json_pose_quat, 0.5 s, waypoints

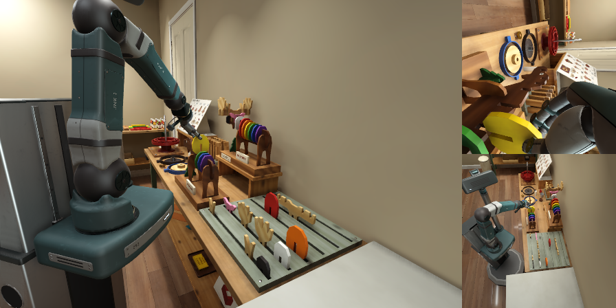R 80 527 1063, 51 44 -74, -68 74 -2, 4, tips 16 35 124, 24 55 125, 7 54 126. Base. Camera 465 -399 1254, -23 94 -26, 97 25 3
{"arm": {"position": [0.080, 0.527, 1.063], "rotation": [0.341, -0.342, 0.867, 0.121], "gripper": 0.004, "thumb": [0.016, 0.035, 0.124], "index": [0.024, 0.055, 0.125], "middle": [0.007, 0.054, 0.126]}, "base": [0.000, 0.000, 0.000]}

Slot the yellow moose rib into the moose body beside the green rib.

{"arm": {"position": [0.080, 0.526, 1.039], "rotation": [0.340, -0.343, 0.867, 0.121], "gripper": 0.000, "thumb": [0.017, 0.046, 0.121], "index": [0.023, 0.050, 0.124], "middle": [0.006, 0.049, 0.123]}}
